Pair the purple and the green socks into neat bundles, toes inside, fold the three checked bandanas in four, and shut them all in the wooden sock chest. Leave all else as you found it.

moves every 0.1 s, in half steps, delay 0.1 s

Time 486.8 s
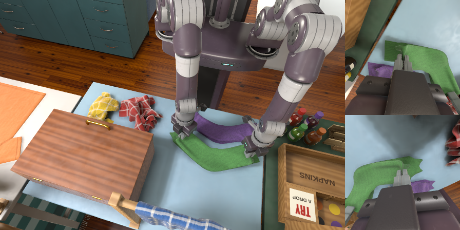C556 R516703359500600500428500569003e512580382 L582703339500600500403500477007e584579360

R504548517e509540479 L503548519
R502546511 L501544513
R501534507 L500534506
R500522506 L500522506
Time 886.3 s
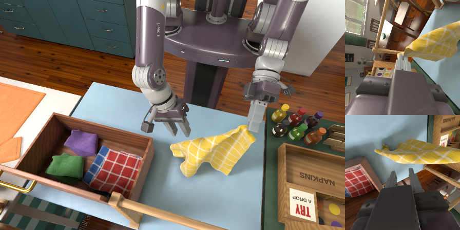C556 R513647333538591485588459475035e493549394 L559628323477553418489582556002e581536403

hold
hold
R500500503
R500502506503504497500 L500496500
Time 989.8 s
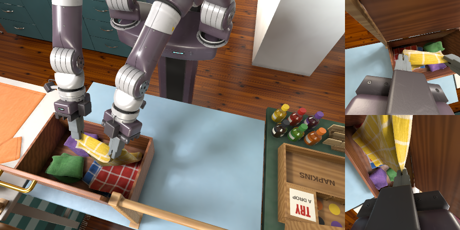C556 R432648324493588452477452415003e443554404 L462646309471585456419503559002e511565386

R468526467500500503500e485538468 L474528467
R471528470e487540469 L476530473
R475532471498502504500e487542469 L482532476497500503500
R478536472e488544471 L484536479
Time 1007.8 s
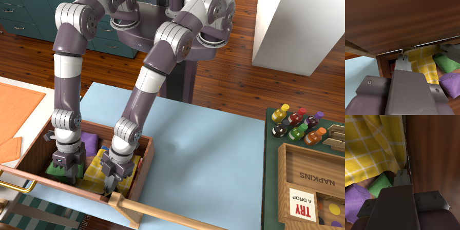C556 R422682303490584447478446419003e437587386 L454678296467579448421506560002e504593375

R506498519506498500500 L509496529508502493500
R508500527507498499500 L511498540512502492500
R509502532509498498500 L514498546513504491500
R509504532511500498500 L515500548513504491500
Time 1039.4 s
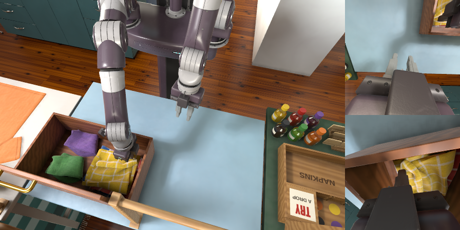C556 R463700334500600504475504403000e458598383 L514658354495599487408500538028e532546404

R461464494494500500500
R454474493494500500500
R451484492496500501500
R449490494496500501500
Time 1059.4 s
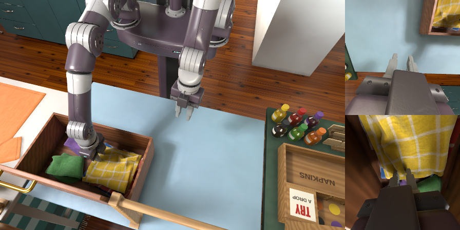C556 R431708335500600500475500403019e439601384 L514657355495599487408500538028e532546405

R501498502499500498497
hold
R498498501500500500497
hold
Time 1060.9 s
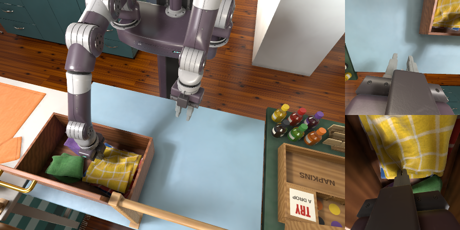C556 R431708335500600500475500403002e439601384 L514657355495599487408500538028e532546405

hold
hold
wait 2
R501494502
R501488502
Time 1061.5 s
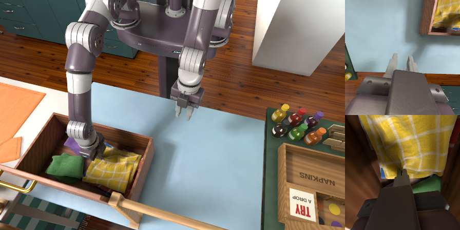C556 R431707335500600500475500403002e439600384 L514657355495599487408500538028e532546404

R501482504497500500500
R502478509
R503478513497500500500
R504482517497500500500
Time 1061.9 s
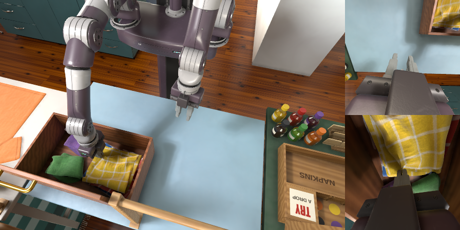C556 R432703336500600498475498403002e439595385 L514657355495599487408500538028e532546404

R503488516
R502492511498500501500
hold
hold
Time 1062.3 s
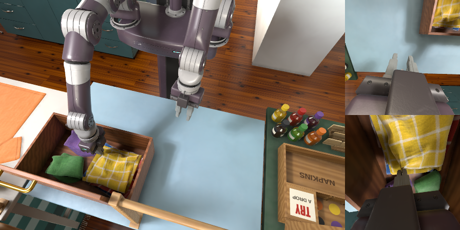C556 R432702338499600496475496403002e439592386 L514657355495599487408500538028e532546404

hold
R501498502500500500538
hold
hold
hold
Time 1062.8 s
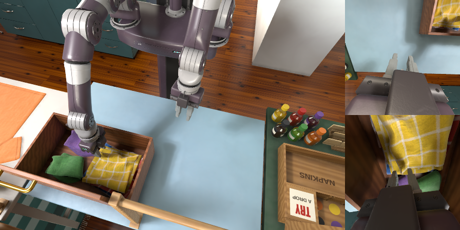C556 R432702338499600497475497403040e439592386 L514657355495599487408500538028e532546404

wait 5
R500494503
R500488503503500500500
R498474501
R497460500500500500500
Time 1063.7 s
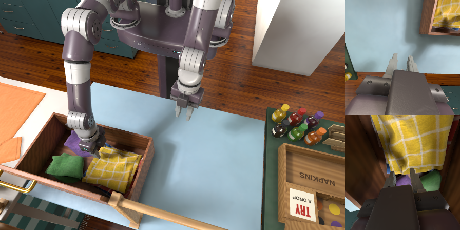C556 R432701338499600498475498403040e439590386 L514657355495599487408500538028e532546404

R494450500497500500500
R492446499494500500500
R487446501493500501500
R483446499494500502500
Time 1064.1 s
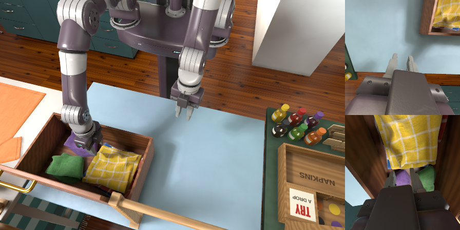C556 R431692338499600495475495403040e439583388 L514657355495599487408500538028e532546404

R479448497493500504500
R475450498491500502500
R472452498491500502500
R472456498490500504500
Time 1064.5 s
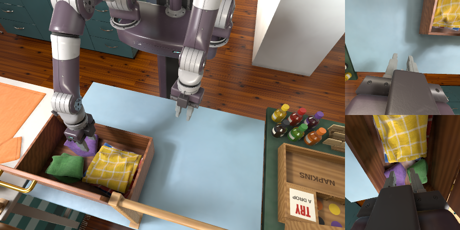C556 R426680337497599489475488404040e437573393 L514658354495599487408500538028e532546404

R477466498491500502500
R485478498494500502500
R492488499
hold
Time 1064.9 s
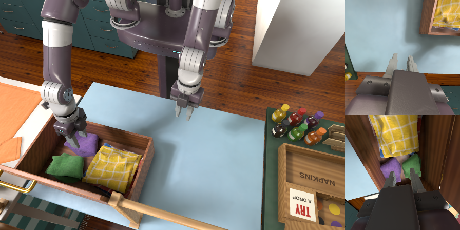C556 R422674336496598483476483405040e435569395 L514657355495599487408500538028e532546404

hold
R497486500496502501535
R490470495491502502500
R483446486483502504500 L500498503
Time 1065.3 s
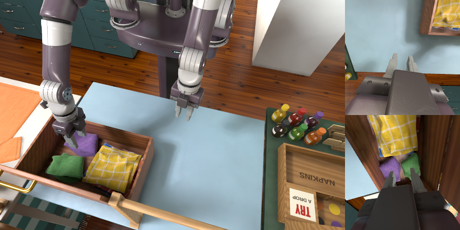C556 R421673336495598482475482405057e435568396 L514658354495599487408500538028e532546404

R476426478477502507500
R471412472473504508500
R468406469471504509500
R470402465471504509500
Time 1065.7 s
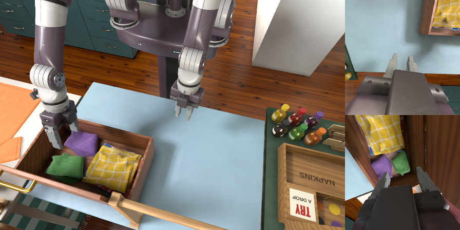C556 R416659331491594467474466409075e435560402 L514657355495599487408500538028e532546404

R473404465474502510500
R474404464474502510500
R474404461474502510500
R475406456474502510500
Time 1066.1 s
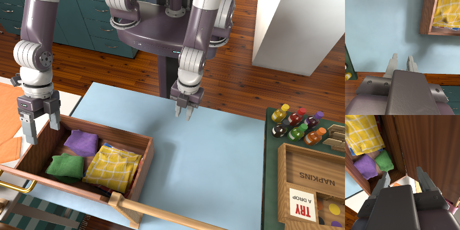C556 R409636322483583447476445420075e436550410 L514657355495599487408500538028e532546404

R475412450473502508500
R473422441473502508500
R473436439474502510500
R478456450480500507500
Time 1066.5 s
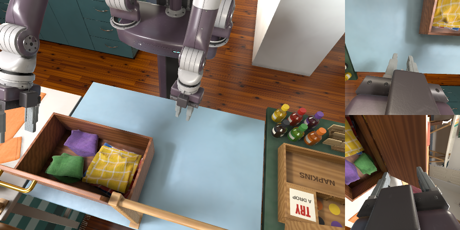C556 R404618310478571433478429433075e435550410 L514657355495599487408500538028e532546404

R487474466488500505500
R495486485494500502500
hold
hold
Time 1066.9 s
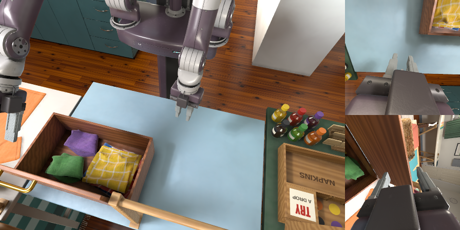C556 R401614303476565428480424438075e435552408 L514658354495599487408500538028e532546404

hold
hold
hold
hold
R500500503
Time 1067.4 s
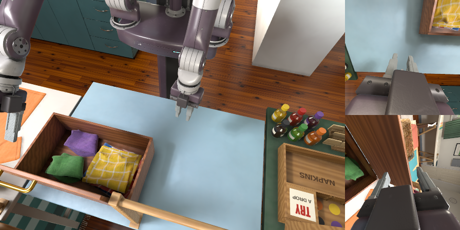C556 R402614303476565427480424439075e435552408 L514658354495599487408500538028e532546404

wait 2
R503498503
hold
R500498500
R499500496
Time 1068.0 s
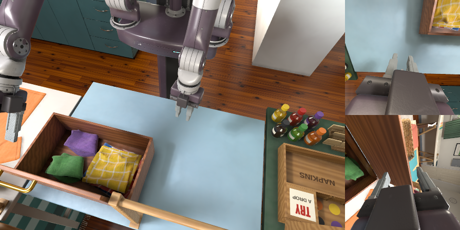C556 R402614304476565427480424439075e435552408 L514657355495599487408500538028e532546404

R496504490
R496510483
R494514478
R495516476
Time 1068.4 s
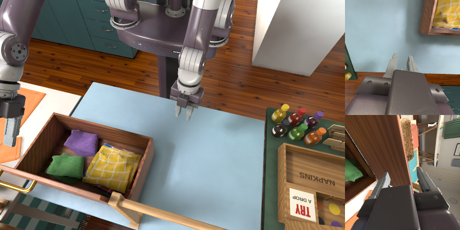C556 R400616300476565428480424438075e434555404 L514657355495599487408500538028e532546404

R495516476
R494518478
R494522481
R495526485
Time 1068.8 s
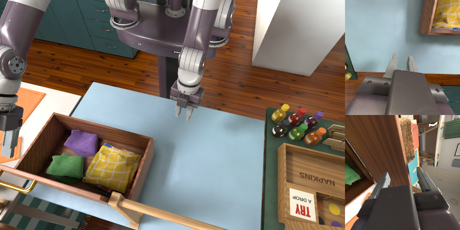C556 R399620295476565428480424438075e433560401 L514657354495599487408500538028e532546404

R499526496
R504520510
R507512523
R509506532498500501500
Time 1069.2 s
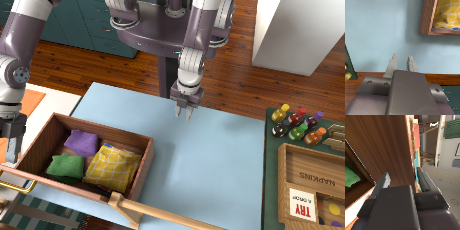C556 R399626295476564427480424439076e432562399 L514658354495599487408500538028e532546405

R509500535498500501500
R510502536497500500500
R509502535496500501500
R509500535496500501500
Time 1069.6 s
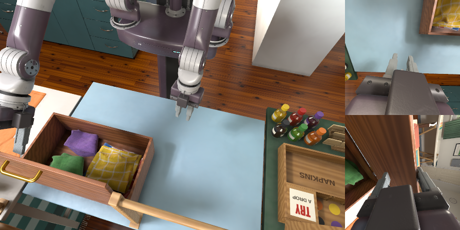C556 R401626302476562425481422441075e433557404 L514657355495599487408500538028e532546404

R510498533496502501500
R510500533496502501500
R510502533497502503500
R510504533497502503500
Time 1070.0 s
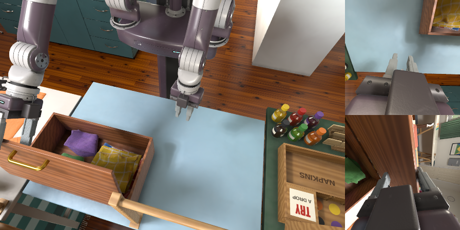C556 R403626309475559423482419444075e435553409 L514657355495599487408500538028e532546404

R510504533497500503500
R509506535496500501500
R509506535496500501500
R510508533496500501500
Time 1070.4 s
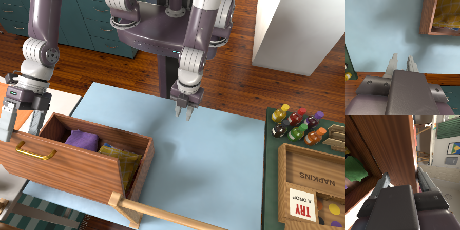C556 R405628316474556421483417447075e436550413 L514657355495599487408500538028e532546404

R509508532496500501500
R508508530496500501500
R507508526
R506504516498502501500
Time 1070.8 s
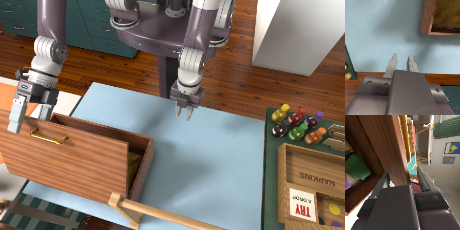C556 R406630322473554420483416449075e436549415 L514657355495599487408500538028e532546404

R502502509498502501500
R503498503e527602577
Re541680618 Le500504500
Re535654602
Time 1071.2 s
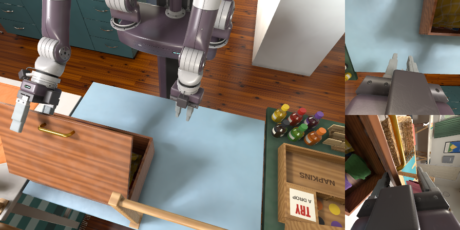C556 R406632322472553420483415449075e437552417 L514658354495599487408500538028e532547405

Re523612570
Re514588544
Re512580538
Re512580538
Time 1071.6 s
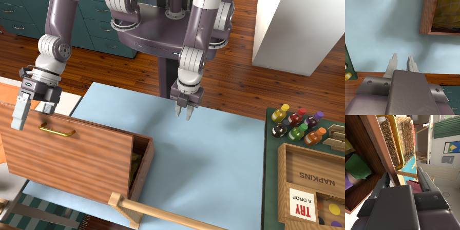C556 R406630323472553420483415450075e440562425 L514657355495599487408500538028e532547404

hold
R500498503
R500498506497500500500
R504498510496500501500
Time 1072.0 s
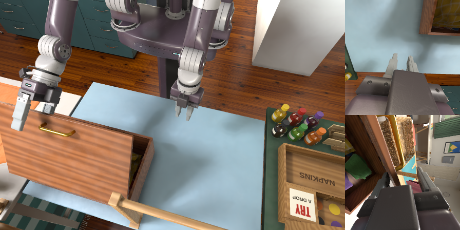C556 R406630323472553420483415450075e440562425 L514657355495599487408500538028e532547405

R507500520494500502500
R510502533493500504500e504490517 Le500502500
R513508542490500504500e504486517 Le500504500
R512514545490500504500e503488513 Le500504500
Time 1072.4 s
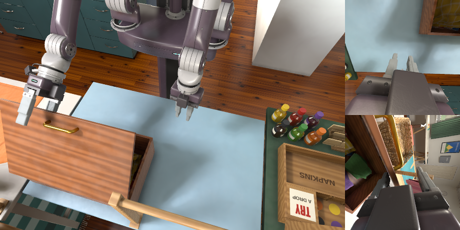C556 R408631328471549417485413454075e441561428 L514657354495599487408500538028e532547405

R511520543491500502500e502492509 Le500504500
R511522540493502504500
R511526540493502504500
R511528540493500504500
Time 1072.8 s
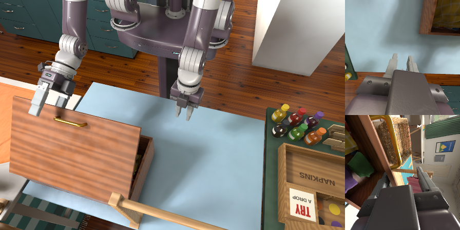C556 R410635337470543415487410460075e442559431 L514657354495599487408500538028e532547405

R512528538491500502500
R512528538491500502500
R510532536493500501500
R510534533494502502500
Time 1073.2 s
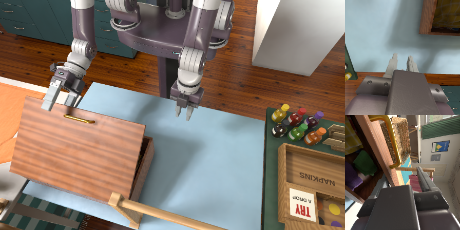C556 R412643346469536412488407466076e442563432 L514657355495599487408500538028e532547405

R510534533493502504500
R509536532493500504500
R508538530491500502500
R508538530491500502500
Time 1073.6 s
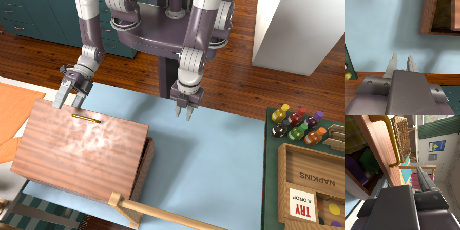C556 R414651352468531411490405471075e441570430 L514657354495599487408500538028e532547405

R509538529494500502500
R508540527494502502500
R507540523494502502500
R507540520494500502500
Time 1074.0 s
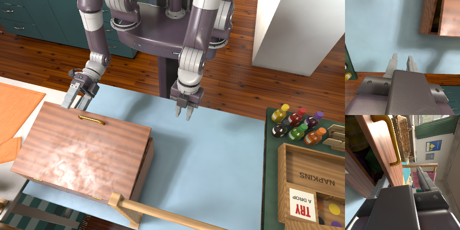C556 R415660358467526409491403475076e440578427 L514657355495599487408500538028e532547405

R506534516494500502500
R503524513
R501510507
R501502504
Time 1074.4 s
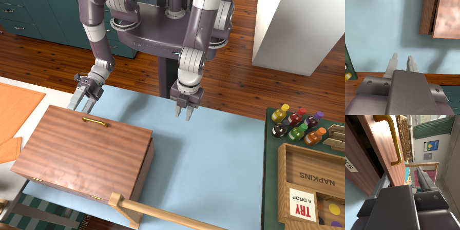C556 R416665360466523409492403478076e439584424 L514658354495599487408500538028e532547405

hold
hold
hold
R501500502e498504491
R501502504e495504485
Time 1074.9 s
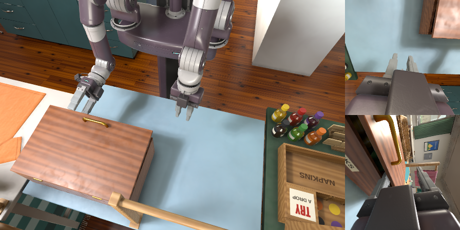C556 R416665360466524409492403478076e439584423 L514657355495599487408500538028e532547405

R502504506e495508485
R502508506e495512488
R502510509497500500500e495516488
R502510509e495518488
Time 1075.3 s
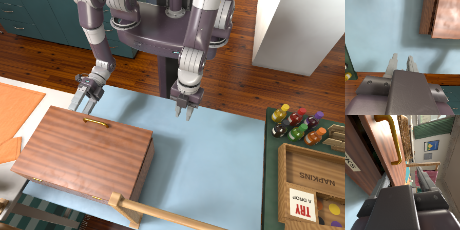C556 R416667361466523409492403478076e438586420 L514658354495599487408500538028e532547405

R502510506498500501500e494514487
R502512506498500501500e494516484
R502512506e494518484
R501512504497500500500e494518484
